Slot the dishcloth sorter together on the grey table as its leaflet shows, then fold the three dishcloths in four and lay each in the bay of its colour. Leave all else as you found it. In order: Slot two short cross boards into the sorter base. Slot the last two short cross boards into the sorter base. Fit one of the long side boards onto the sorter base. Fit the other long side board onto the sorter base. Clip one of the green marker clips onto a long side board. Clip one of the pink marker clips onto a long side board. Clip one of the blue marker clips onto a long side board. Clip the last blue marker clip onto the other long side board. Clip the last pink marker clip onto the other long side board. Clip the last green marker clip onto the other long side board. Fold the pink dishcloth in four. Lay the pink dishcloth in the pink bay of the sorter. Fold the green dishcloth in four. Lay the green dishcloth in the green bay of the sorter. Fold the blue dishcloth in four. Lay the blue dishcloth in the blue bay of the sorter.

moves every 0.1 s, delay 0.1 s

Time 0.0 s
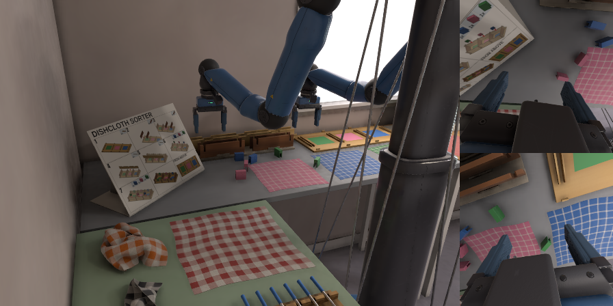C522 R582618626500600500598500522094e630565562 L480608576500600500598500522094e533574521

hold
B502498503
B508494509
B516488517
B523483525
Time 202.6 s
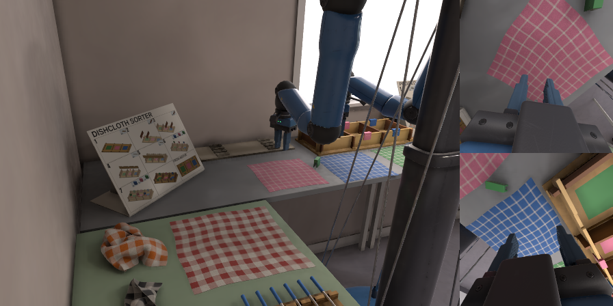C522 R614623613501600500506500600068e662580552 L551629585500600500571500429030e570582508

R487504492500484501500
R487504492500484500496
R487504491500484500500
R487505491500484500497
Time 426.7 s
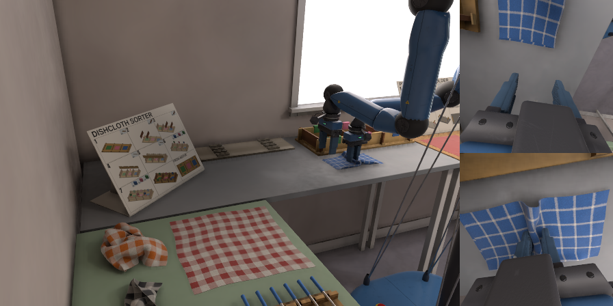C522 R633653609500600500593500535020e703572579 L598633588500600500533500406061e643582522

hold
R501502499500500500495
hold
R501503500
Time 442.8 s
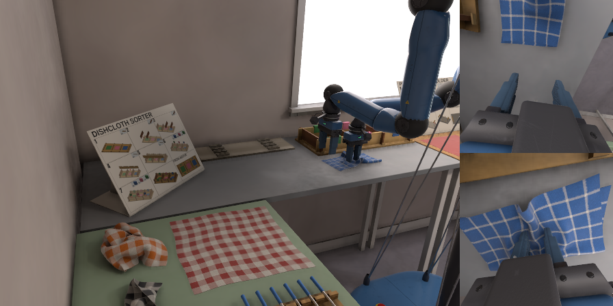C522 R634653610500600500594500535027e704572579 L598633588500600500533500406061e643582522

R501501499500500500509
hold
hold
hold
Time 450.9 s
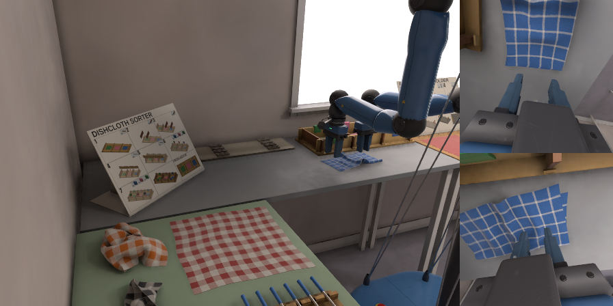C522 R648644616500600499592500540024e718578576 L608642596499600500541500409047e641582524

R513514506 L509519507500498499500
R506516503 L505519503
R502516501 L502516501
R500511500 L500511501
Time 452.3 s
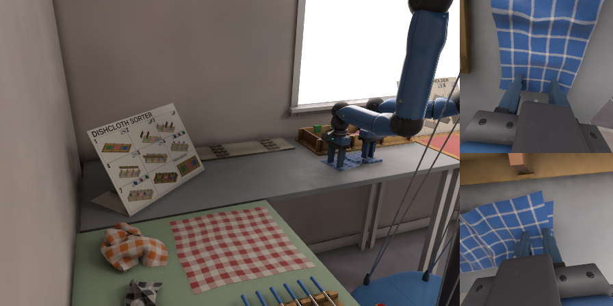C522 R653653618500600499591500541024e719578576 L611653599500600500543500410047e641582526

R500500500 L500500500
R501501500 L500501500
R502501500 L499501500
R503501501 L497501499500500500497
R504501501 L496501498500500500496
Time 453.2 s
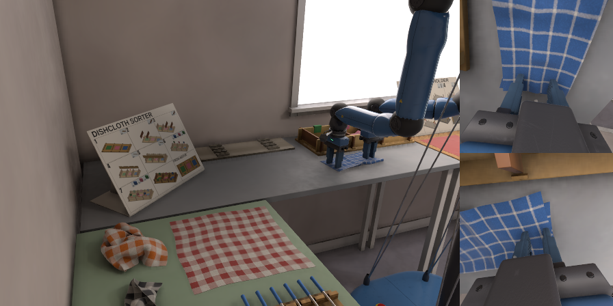C522 R655653619500600499591501541024e720579576 L609653598500600500543500410043e641582526

R504501501 L497501498
hold
R502502500 L499501499
hold
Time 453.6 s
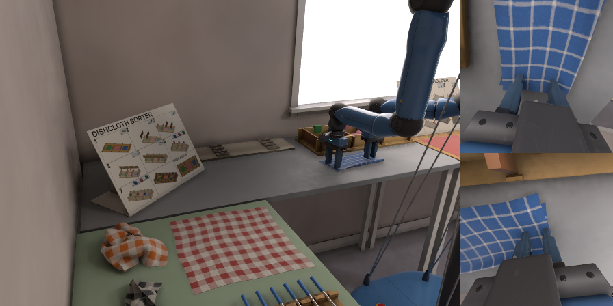C522 R656653619499600500591501541023e721579576 L608653598500600500543500410045e641582526

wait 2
R501498500 L500499500
R501494500 L500495499
R499487500 L499488499
R496482498500500500505 L499482499500500500503
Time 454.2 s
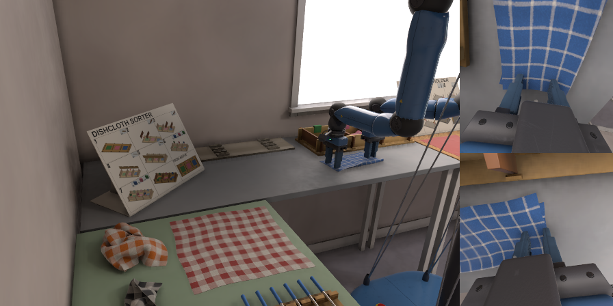C522 R656651619500600499591500541024e722579576 L608652597500600500543500410045e641582525

R490482494 L498478498500501500503
R483485490500500499511 L495478495500501500507
R477489488 L490481491500502500500
R475491486500501500513 L486483488500504500504
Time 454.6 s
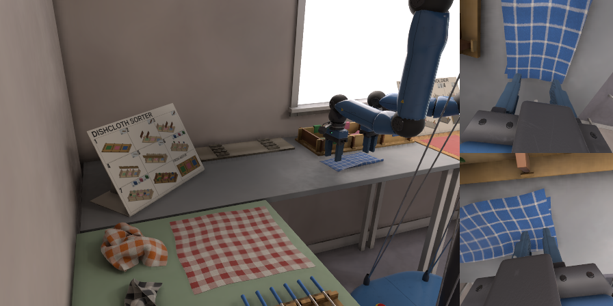C522 R651644616500600500591500541034e718578576 L607642596500600500542500409052e642582524

R473491486 L484484486500505501500
R475492486500500500504 L484485486500504501503
R479493488 L486487488499503500500
R483495491 L489490491499503500500
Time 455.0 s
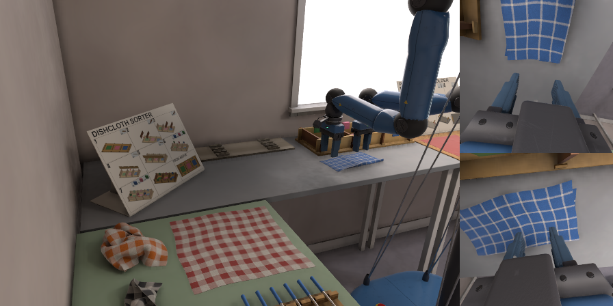C522 R639641611501600500591499541044e710575577 L600636590500600500536501407059e643582523

R489496494500501500500 L493494495
R493497497 L496496497500501500500
R497499498 L498498498
hold
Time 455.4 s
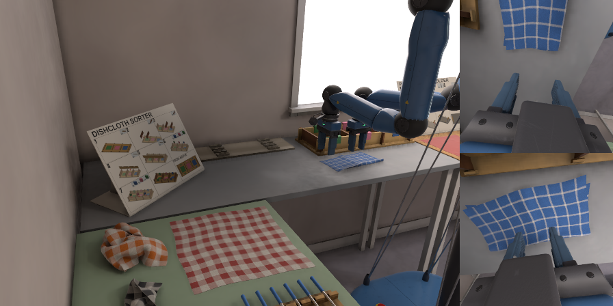C522 R635639608501600500592499540044e708574577 L597633588500600500534500406059e643582523

hold
hold
hold
R500502501500499500500
R499505501
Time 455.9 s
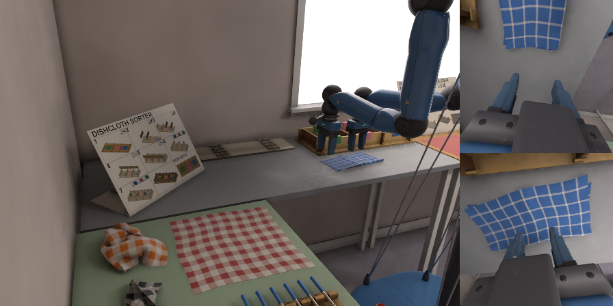C522 R635640608501600500591499541044e708574577 L597633588500600500534500406059e643582523

R498509502500498500500
R497513503500496501500
R497517503500496501500
R498520501500497500500
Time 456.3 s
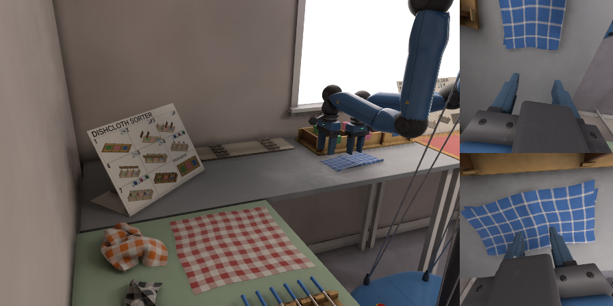C522 R634647610500600500589500545044e706573578 L597633588500600500534500406059e643582523

R499518500500498500500
R499513500
R500508500
R500505500
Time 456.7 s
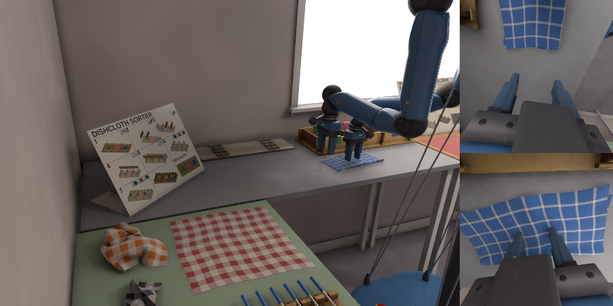C522 R633652610500600500589500546044e704572579 L597633588500600500534500406059e643582523

hold
hold
hold
R501501500
hold
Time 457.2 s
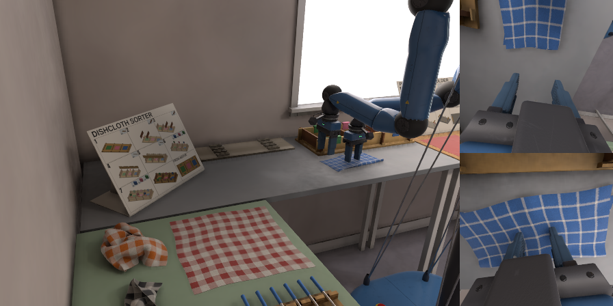C522 R633653610500600500589500546044e704572579 L597633588500600500534500406059e643582523

R500501500
R500502500
hold
hold
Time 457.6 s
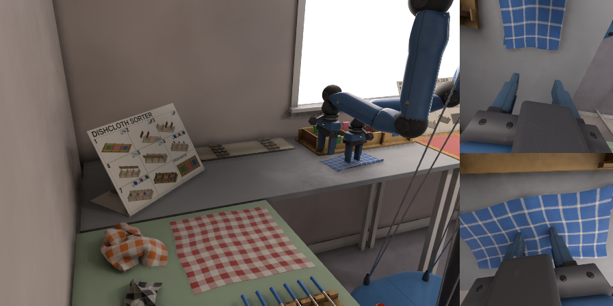C522 R633653610500600500589500546044e704572579 L597633588500600500534500406059e643582523

R500501500500500500496
R500502500
hold
R500502500
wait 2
R501503500500500500495
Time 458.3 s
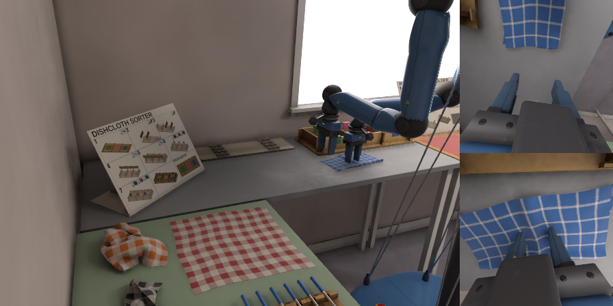C522 R633653610500600500589500546041e703572579 L597633588500600500534500406059e643582523

hold
R501502499
hold
R500503500500500500496
hold
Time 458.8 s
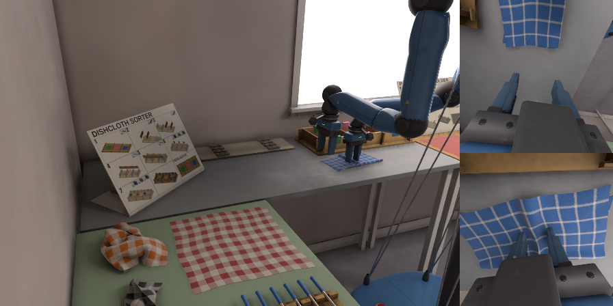C522 R633653610500600500589500546033e703572579 L597633588500600500534500406059e643582523

R501502500
hold
R501502500500500500496
hold
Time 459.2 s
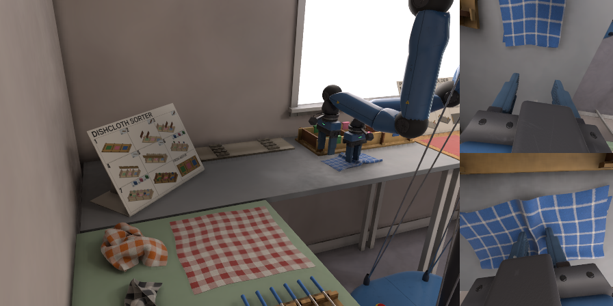C522 R633653610500600500589500546029e704572579 L597633588500600500534500406059e643582523

hold
R501503499
R501503499500500500495
hold
hold
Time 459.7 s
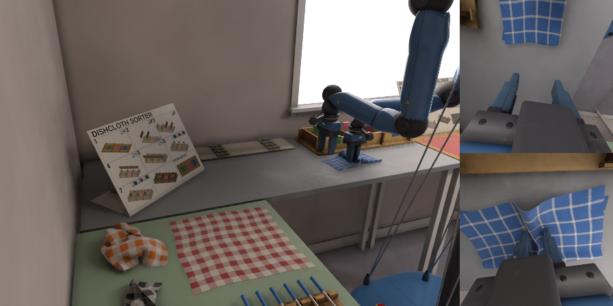C522 R633653610500600500589500546024e704572579 L597633588500600500534500406059e643582523

hold
R501502500500500500496
hold
R501503500
hold
R501503500500500500495
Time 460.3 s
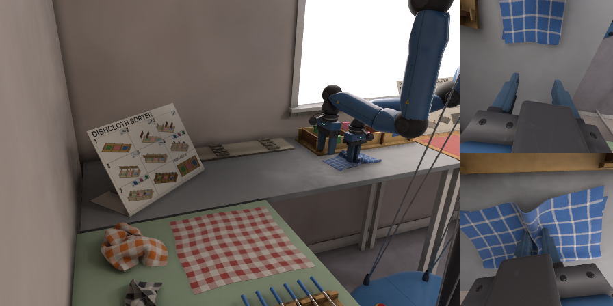C522 R633653610499600500589500546021e704572579 L597633588500600500534500406059e643582523

hold
hold
hold
R500502499500500499496
hold
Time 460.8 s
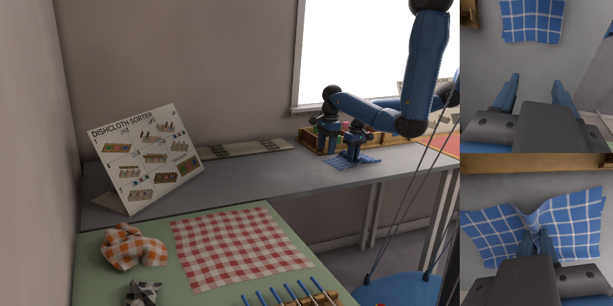C522 R633653610500600500589500546014e703572579 L597633588500600500534500406059e643582523

R501503500
hold
R501502500500500500496
hold
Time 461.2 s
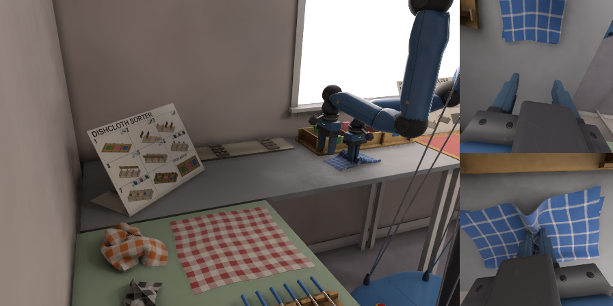C522 R633653610500600501589500546011e703572579 L597633588500600500534500406059e643582523

R500503500
hold
R501503500500500500496
hold
hold
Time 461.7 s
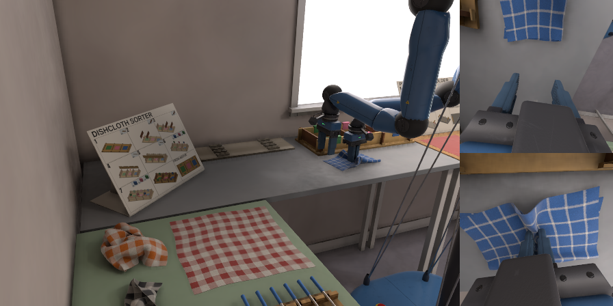C522 R633653610500600501589500546010e703572579 L597633588500600500534500406059e643582523

R500502499
R500503499500500500495
hold
hold
R501502500
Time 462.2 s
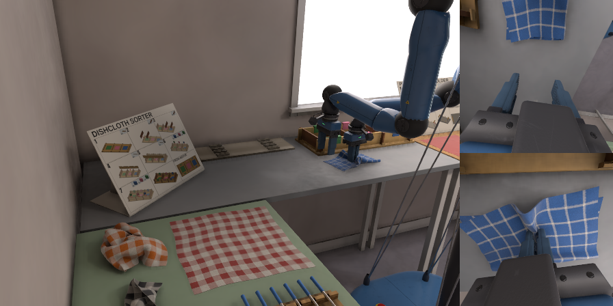C522 R633653610500600501589500546008e703572579 L597633588500600500534500406059e643582523

hold
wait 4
R501501499
R501500499
R501500500
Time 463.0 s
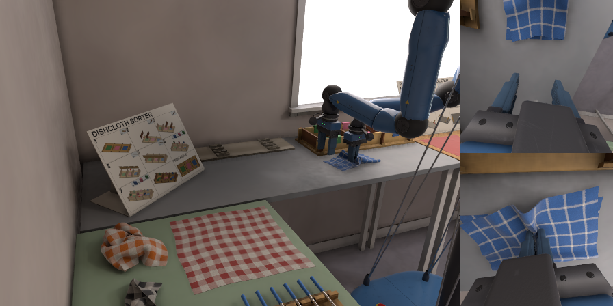C522 R633653610500600501589500546008e704572579 L597633588500600500534500406059e643582523

R501499500
R500497500
R500495500
R500492500
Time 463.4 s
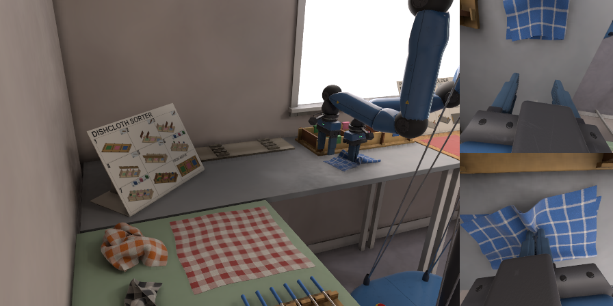C522 R633652610500600501589500546007e704572578 L597633588500600500534500406059e643582523

R500491500
R500490500
R500490500
R500491500
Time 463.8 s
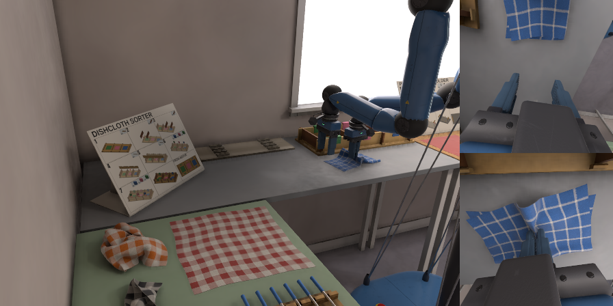C522 R633648610500600501589500546007e705573578 L597633588500600500534500406059e643582523

R500493500
R500496500
R500498500
hold
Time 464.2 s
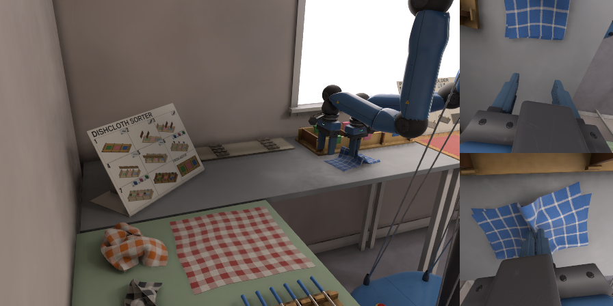C522 R633646610500600501589500546007e706573578 L597633588500600500534500406059e643582523

hold
hold
R500498500
R500495500
R500493500
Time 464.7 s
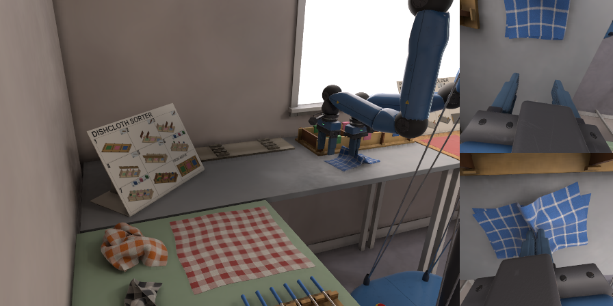C522 R633644610500600501589500546007e706573578 L597633588500600500534500406059e643582523

R500492499
R500491499
R500492500
R501495500
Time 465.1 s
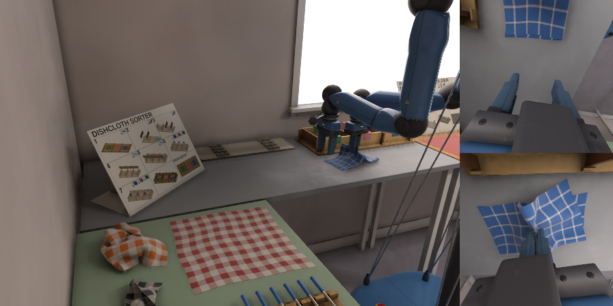C522 R633641610500600501589500546007e706573578 L597633588500600500534500406059e643582523

R500497500
R500498500
hold
hold
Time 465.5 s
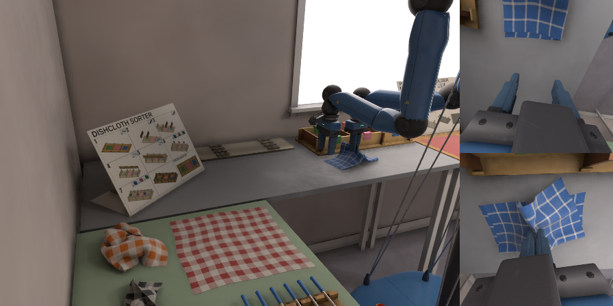C522 R633640610500600501589500546007e706574578 L597633588500600500534500406059e643582523

hold
R501501500
R501503500499501500500
R501506499499502500500
R502508498500503500500
R503510498500503500500
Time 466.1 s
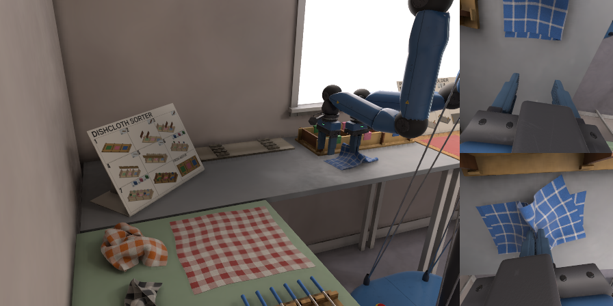C522 R634643609500600500590500544007e706574578 L597633588500600500534500406059e643582523

R503511498500504501500
R502512498500504501500
R502512498500503500500
R501512499
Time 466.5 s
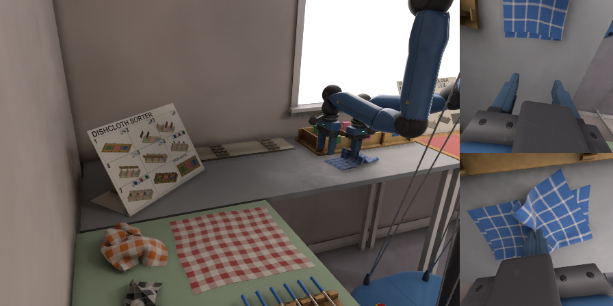C522 R635649608500600500592500539003e707574577 L597633588500600500534500406059e643582523

R501512500
R500510501
R500508501
R500505500
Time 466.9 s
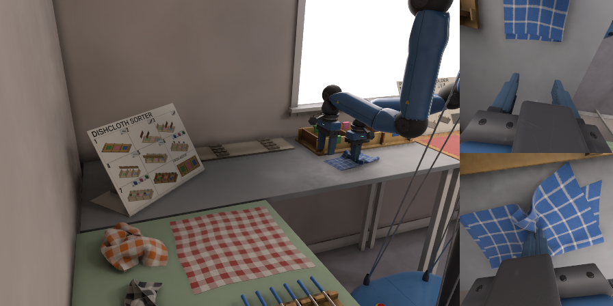C522 R635652609500600500592500539003e706573578 L597633588500600500534500406059e643582523

R501504500
hold
R500502500
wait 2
R500500500
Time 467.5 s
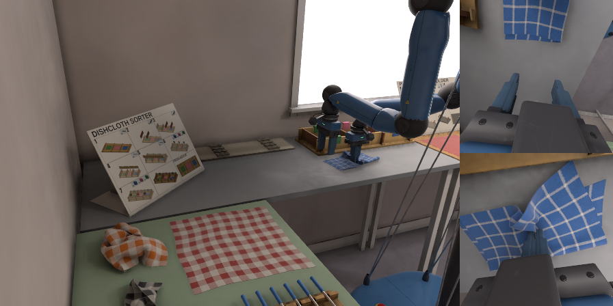C522 R635653609500600500592500539003e706573578 L597633588500600500534500406059e643582523

hold
hold
hold
R500500500
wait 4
R500500500
hold
hold
hold
R500500500500500500515
hold
hold
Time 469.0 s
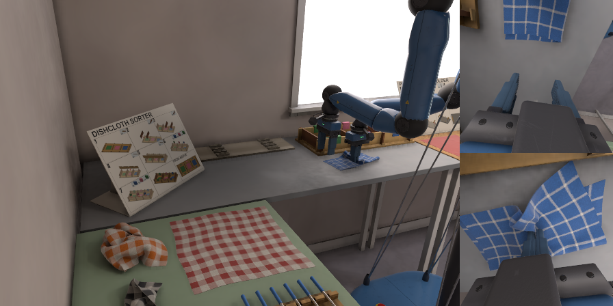C522 R635653609500600500592500539003e706573578 L597633588500600500534500406059e643582523

hold
hold
hold
R500500500500500500511
